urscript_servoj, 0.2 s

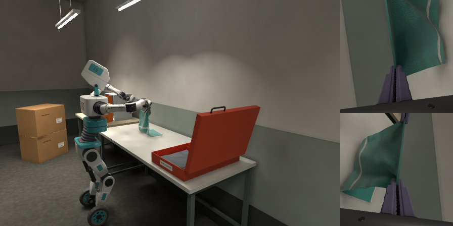R joints 102 59 -97 107 -83 34 -62, 585 -124 1088, 56 63 -53, 67 3 74, 3. L joints 131 37 -125 116 -115 48 -1, 581 113 1085, 73 -19 -65, -67 -3 -74, 3. Torso joints 356. Base. Camera -467 -2170 1512, 53 83 -19, 84 -54 1
servoj([1.7765, 1.0285, -1.6846, 1.8697, -1.4420, 0.5874, -1.0798]) # right
rq_move(249) # right
servoj([2.2911, 0.6428, -2.1759, 2.0224, -2.0005, 0.8308, -0.0116]) # left
rq_move(249) # left
set_torso([0.356])
set_base([0.000, 0.000, 0.0000])

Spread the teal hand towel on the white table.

servoj([1.7763, 1.0293, -1.6832, 1.8686, -1.4372, 0.5896, -1.0832]) # right
rq_move(254) # right
servoj([2.2914, 0.6418, -2.1758, 2.0209, -1.9967, 0.8328, -0.0138]) # left
rq_move(254) # left
set_base([0.000, 0.000, 0.0003])
